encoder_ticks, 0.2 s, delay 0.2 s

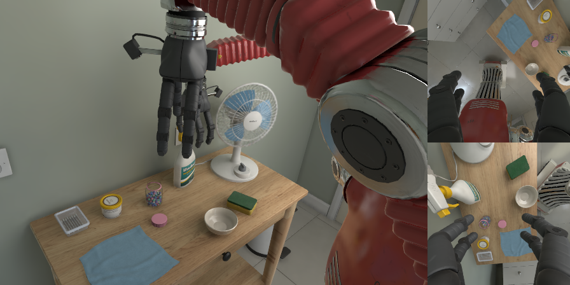R joints -8 132 13 100 -54 80 69, 463 -448 295, -3 -7 -100, -62 79 -3, 84, tips 18 -51 147, 18 49 147, -18 49 147, -18 -49 147. L joints 153 -10 -118 53 -26 100 -36, 463 -92 487, 0 0 -100, 0 -100 0, 126, tips 18 74 147, 18 -74 147, -18 -74 147, -18 74 147. Torso joints 318. Camera 410 367 710, -1 -88 -47, -99 -4 10
1952,3549,2195,3187,1430,2955,2835,84,18,-51,147,18,49,147,-18,49,147,-18,-49,147,3794,1936,704,2648,1749,3189,1638,126,18,74,147,18,-74,147,-18,-74,147,-18,74,147,318

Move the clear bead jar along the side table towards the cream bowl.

1734,3589,2309,3102,1387,2878,2601,80,18,-47,147,18,47,147,-18,47,147,-18,-47,147,3795,1934,705,2644,1749,3192,1638,126,18,74,147,18,-74,147,-18,-74,147,-18,74,147,317
